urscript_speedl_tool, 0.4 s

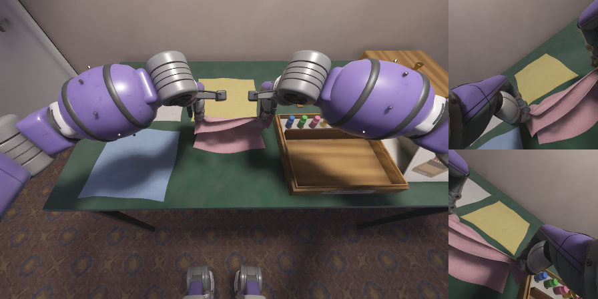R 119 383 363, 0 100 0, -2 0 100, 0, tips 14 38 125, 21 50 125, 4 50 125, -13 47 122. L -73 382 360, 0 100 0, 1 0 -100, 0, tips 15 -37 125, 22 -49 125, 4 -50 125, -13 -47 122. Base. Head 0 58. Camera 1295, 0 85 53, 100 0 0

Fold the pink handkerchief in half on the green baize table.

speedl(in_tool([0.000, 0.000, -0.132, 0.00, 0.00, 0.00]), a=5) # right
rq_move(255) # right
set_thumb([0.000, 0.000, 0.000]) # right
set_index([0.000, 0.000, 0.000]) # right
set_middle([0.000, 0.000, 0.000]) # right
set_ring([0.000, 0.000, 0.000]) # right
speedl(in_tool([-0.001, 0.001, -0.131, 0.00, 0.00, 0.00]), a=5) # left
rq_move(255) # left
set_thumb([0.000, 0.000, 0.000]) # left
set_index([0.000, 0.000, 0.000]) # left
set_middle([0.000, 0.000, 0.000]) # left
set_ring([0.000, 0.000, 0.000]) # left
set_base([0.000, 0.000, 0.000])
set_head([0.00, 0.00])
